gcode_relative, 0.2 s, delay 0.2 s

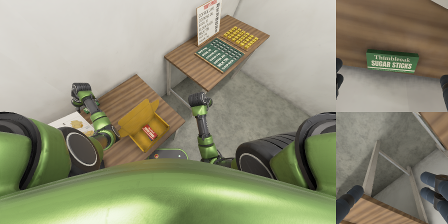R 462 -222 167, 35 0 -94, -1 100 0, 77, tips 0 -47 145, 12 46 147, -12 46 147. L 486 617 112, 22 24 -94, -74 67 0, 126, tips 0 75 146, 12 -74 147, -12 -74 147. Base. Head 0 66. Camera 91 0 879, 41 0 -91, 0 -100 0

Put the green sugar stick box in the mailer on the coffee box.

T1 G91 G1 X0.2 Y0.4 Z0.0 A0.0 B0.0 C0.0 S77.4
T2 G91 G1 X5.4 Y7.8 Z-31.9 A-0.3 B0.4 C0.0 S125.8
